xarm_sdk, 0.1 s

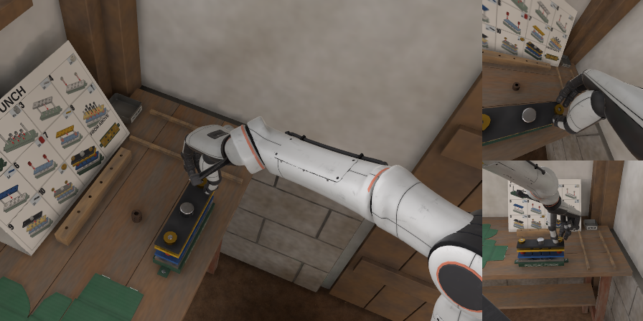R 210 -598 128, 0 0 -100, 11 -99 0, 32, tips 22 39 177, 34 93 178, 9 93 178, -14 58 90, -31 56 81. Base. Camera 487 -39 997, -35 -52 -78, -90 42 12
arm.set_servo_cartesian([209.8, -598.1, 128.3, -179.8, 0.1, 6.6])
arm.set_gripper_position(202)
arm.move_thumb(21.8, 39.3, 177.1)
arm.move_index(34.0, 93.2, 177.8)
arm.move_middle(8.6, 92.8, 178.0)
arm.move_ring(-14.0, 58.0, 89.9)
arm.move_little(-31.0, 56.3, 80.8)
base.move(0.0, 0.0, 0.0)

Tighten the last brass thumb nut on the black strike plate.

arm.set_servo_cartesian([214.6, -605.3, 128.1, -179.7, 0.1, 6.8])
arm.set_gripper_position(201)
arm.move_thumb(22.2, 38.6, 177.0)
arm.move_index(34.0, 92.9, 177.8)
arm.move_middle(8.6, 92.9, 177.9)
arm.move_ring(-14.1, 57.7, 92.7)
arm.move_little(-30.0, 56.3, 82.8)
base.move(0.1, 0.0, 0.0)
